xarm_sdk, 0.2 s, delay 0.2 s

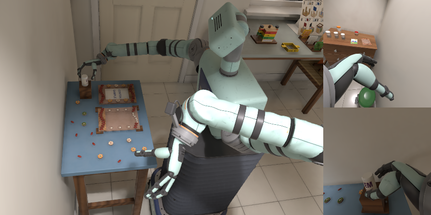R 593 -400 103, 25 81 -53, 97 -25 8, 51, tips 13 7 105, 18 70 105, 3 71 105. L 425 411 479, 83 -2 -55, 16 -95 28, 81, tips 13 10 103, 18 -89 104, 3 -89 105. Base. Camera 512 722 1023, -22 -67 -71, -98 17 13
right.set_servo_cartesian([592.6, -400.1, 103.2, 171.7, -57.9, 82.6])
right.set_gripper_position(533)
right.move_thumb(13.1, 7.5, 104.6)
right.move_index(18.1, 70.4, 105.1)
right.move_middle(3.5, 70.8, 105.1)
left.set_servo_cartesian([425.3, 411.0, 478.7, 153.3, -51.9, 31.1])
left.set_gripper_position(850)
left.move_thumb(12.7, 10.3, 103.3)
left.move_index(17.8, -89.0, 104.3)
left.move_middle(3.4, -89.5, 105.3)
base.move(0.0, 0.0, 0.0)

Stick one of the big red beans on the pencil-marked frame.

right.set_servo_cartesian([567.7, -418.8, 128.6, 171.7, -54.0, 86.8])
right.move_thumb(13.2, 7.5, 104.2)
right.move_index(18.1, 70.2, 105.1)
right.move_middle(3.5, 71.3, 105.1)
left.set_servo_cartesian([424.9, 410.9, 478.9, 153.3, -52.0, 31.1])
